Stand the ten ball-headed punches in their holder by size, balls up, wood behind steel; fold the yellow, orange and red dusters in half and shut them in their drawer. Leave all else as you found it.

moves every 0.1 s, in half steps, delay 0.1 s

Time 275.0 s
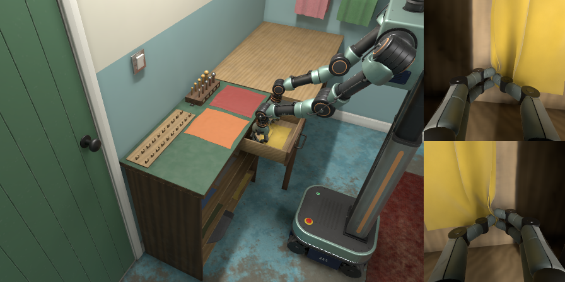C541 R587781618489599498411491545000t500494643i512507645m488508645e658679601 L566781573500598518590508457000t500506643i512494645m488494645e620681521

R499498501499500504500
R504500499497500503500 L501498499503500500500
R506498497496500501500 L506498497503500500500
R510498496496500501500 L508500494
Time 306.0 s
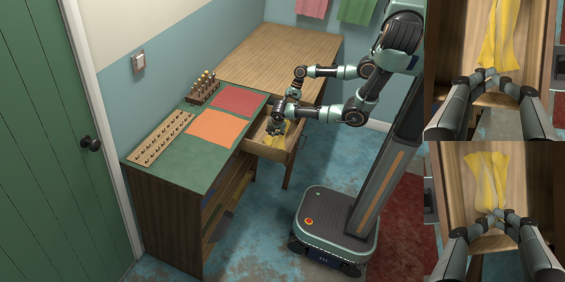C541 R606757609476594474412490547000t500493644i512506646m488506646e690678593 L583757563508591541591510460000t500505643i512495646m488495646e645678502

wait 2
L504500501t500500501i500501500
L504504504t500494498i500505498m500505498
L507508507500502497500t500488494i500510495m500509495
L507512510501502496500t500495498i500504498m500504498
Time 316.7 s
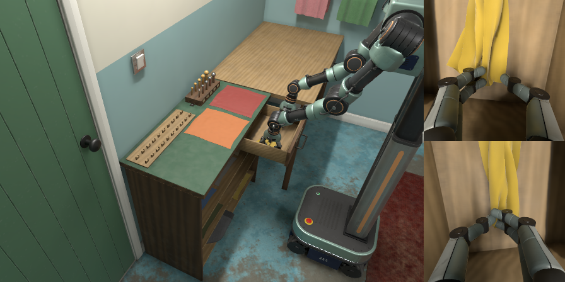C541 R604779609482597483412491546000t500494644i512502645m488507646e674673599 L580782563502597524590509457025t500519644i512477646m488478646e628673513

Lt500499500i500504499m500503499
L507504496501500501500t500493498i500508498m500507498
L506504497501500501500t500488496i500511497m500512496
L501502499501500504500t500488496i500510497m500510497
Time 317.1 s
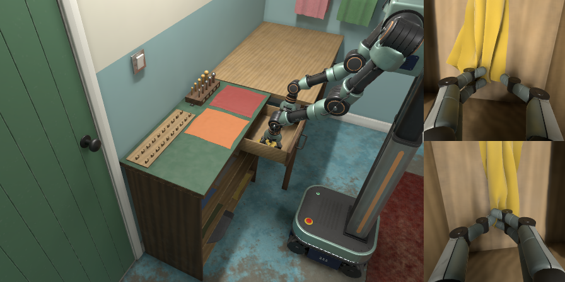C541 R604779610482597484412491546000t500494644i512502645m488507646e674674599 L581782562501597524590510458021t500518643i512480646m488480646e629673513

Lt500491497i500508498m500508498
L503498497503498503500t500497500i500504500m500504500
L503498497503498503500
L503498497501498504500t500501502i500501501m500501501
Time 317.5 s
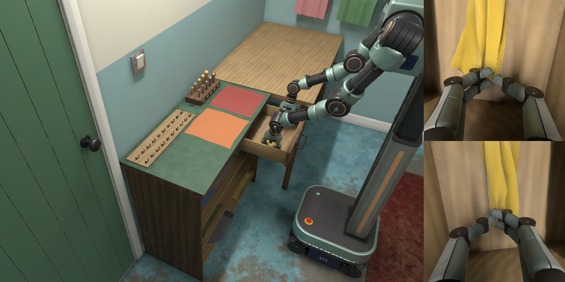C541 R604779610482597484412492546000t500494644i512502645m488507646e674674599 L581782562499597526590512458001t500507640i512489644m488489643e631674512

L503500500501500504500t500502502i500500501m500500501
L503500500503500506500t500499501i500502500m500502500
L503500500503498506500t500497500i500504499m500504500
L504500499503498506500t500495498i500506498m500505499
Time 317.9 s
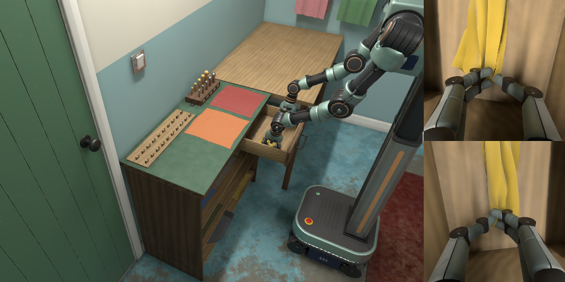C541 R604779610482597484412492546000t500494644i512502645m488507646e674674599 L581782562496596527590515459002t500508642i512489645m488490644e633675511

Lt500493497i500507498m500507498
Lt500491496i500508497m500508497
L501500499t500492497
hold
Lt500492496m500508497
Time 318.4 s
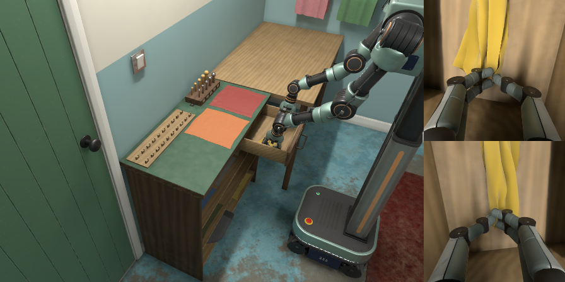C541 R604779610482597484412492546000t500494644i512502645m488507646e674674599 L581782562493596528590518460000t500506642i512491644m488491644e635675510

hold
hold
Li500508497
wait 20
R501494499 L501496499501500499500
R501490499500500503500 L503492500503500497500
R501484499499500504500 L501484501503500494500t500491496
R503478500499500504500 L501476501503502494500t500496499i500503499m500504499
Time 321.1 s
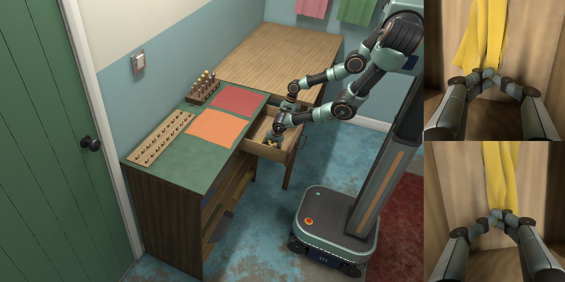C541 R604778610481597484412491546000t500494644i512502645m488507646e675674598 L581782562494596529590518460000t500506642i512492644m488492644e635676510

R503472500499500504500 L501470501501502493500t500500501i500498501m500501500
R503468500499502504500 L503468503501502493500m500502500
R501466499497502503500 L501464504501502493500i500499501
R501466499497500503500 L501464501501502493500t500499500
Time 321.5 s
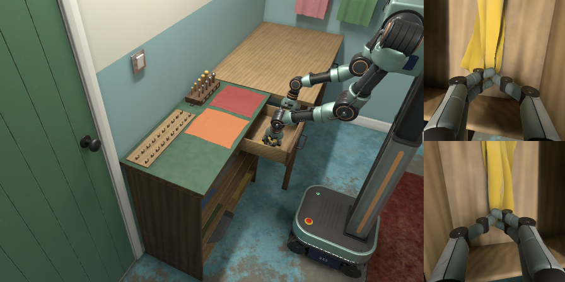C541 R604772610478596482413489547000t500494644i512502645m488507646e680676595 L581776563499595530590514459000t500505643i512493644m488491645e637676509

R501466499496498501500 L503464500m500503499
R504466499 L501464499501500496500i500501500
R504466499496500499500 L503464500501500496500t500498499
R506466497496500499500 L501464499503500497500
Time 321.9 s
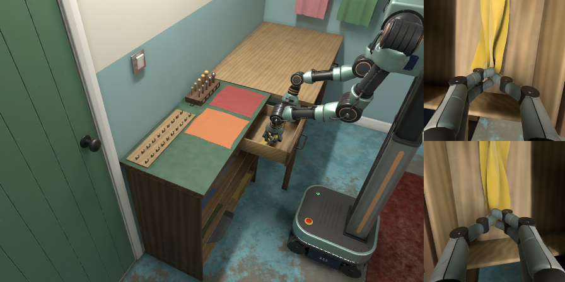C541 R604766610478595480412489547000t500494644i512502645m488507646e684677593 L581768563503595531591510459000t500505643i512494645m488492645e640677507

R504466499496500499500 L503464497503502497500
R504468499496500499500 L503464497503502497500
R504466499 L504464499503500497500
R504468499497498500500 L504466499503500497500
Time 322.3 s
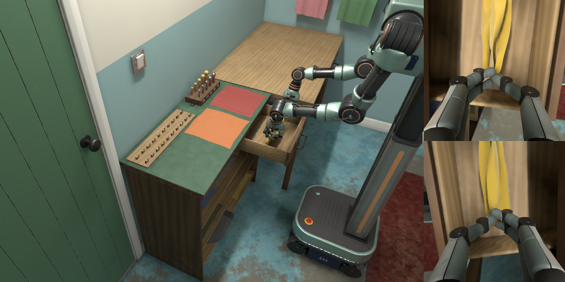C541 R605759609478595477412491547000t500494644i512502645m488507646e686677592 L582761563505594533590509458000t500505643i512494645m488492645e642678506

R504466499496498501500 L504464499503500497500
R504468499 L504468496503500497500
R504478499497500500500 L504480499
R503492497 L501492499
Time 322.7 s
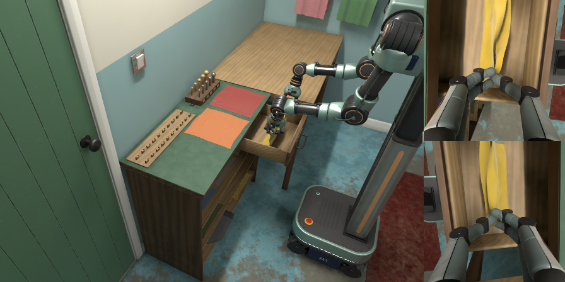C541 R605753609478594475412492547000t500494644i512502645m488507646e688678591 L582755563507594534591508459000t500505643i512494645m488492645e645678505

hold
hold
hold
hold
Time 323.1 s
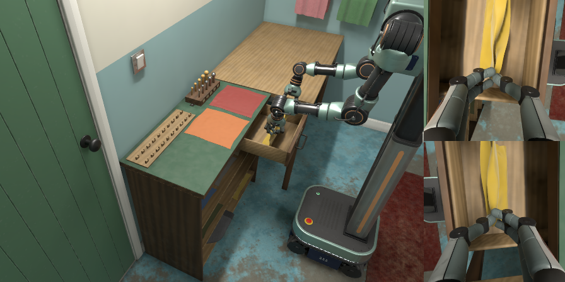C541 R605753609478594474412492547000t500494644i512502645m488507646e688678591 L582755563507594535591508459000t500505643i512494645m488492645e645678504

hold
hold
hold
hold
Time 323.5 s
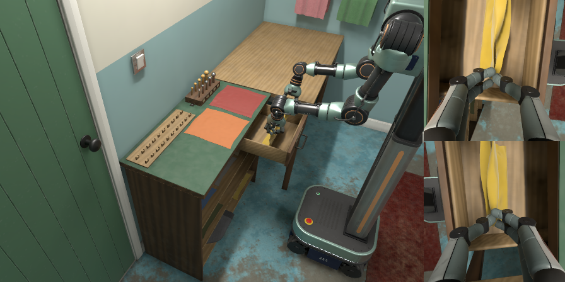C541 R605752609478594475412492547000t500494644i512502645m488507646e688678591 L582755563507594535591508459000t500505643i512494645m488492645e645678504

hold
hold
hold
hold
hold
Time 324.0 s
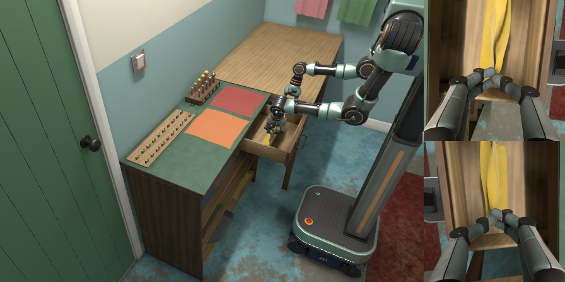C541 R605753609478594475412492547000t500494644i512502645m488507646e688678591 L582755563507594535591508459000t500505643i512494645m488492645e645678504

hold
hold
hold
hold
